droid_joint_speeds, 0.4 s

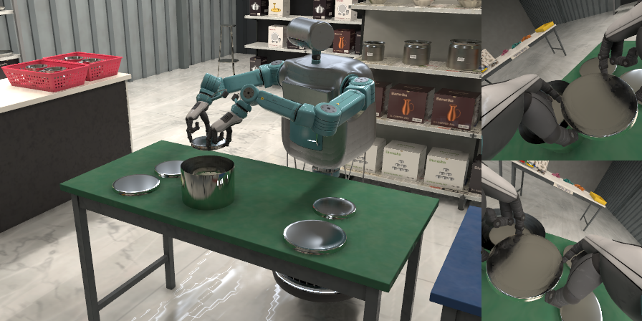R joints 86 30 -64 93 53 -77 62, 625 -93 175, 0 27 -96, 100 -1 -1, 43, tips 11 7 124, 14 86 125, 6 44 65. L joints 92 21 -72 88 53 -76 70, 625 26 175, 0 -27 -96, -100 -1 0, 41, tips 11 -9 124, 14 -85 125, 6 -45 65. Torso joints 235. Base. Camera 1656 1483 803, -57 -74 -36, -79 62 -1

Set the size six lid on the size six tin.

[0.15, -0.46, -0.03, -0.62, -0.05, 0.07, -0.13, 0.71, 0.000, 0.000, 0.000, 0.000, 0.000, 0.000, 0.000, 0.000, 0.000, 0.03, 0.11, 0.10, -0.31, 0.17, 0.13, -0.41, 0.73, 0.000, 0.000, 0.000, 0.000, 0.000, 0.000, 0.000, 0.000, 0.000, 0.000, 0.000, 0.000, 0.000]
